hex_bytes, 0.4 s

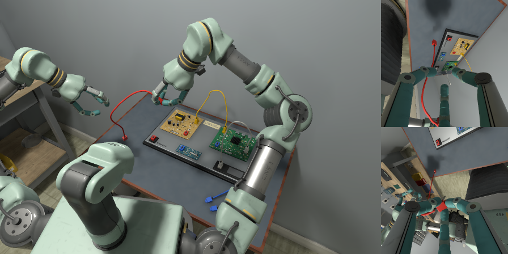R -81 479 596, -50 87 7, 16 17 -97, 13, tips 0 -16 146, 9 5 144, -15 9 146. L -309 568 677, 58 80 19, -29 -1 96, 36, tips 0 26 147, 23 -13 146, -23 -13 146. Base. Camera 1744, 1 71 71, 100 -1 0

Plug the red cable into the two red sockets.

7856434058D564D6CDFFF80080080080D80C80C8008008006456CA9816FB6CA6BBBE9800800800800800800800800800800800800
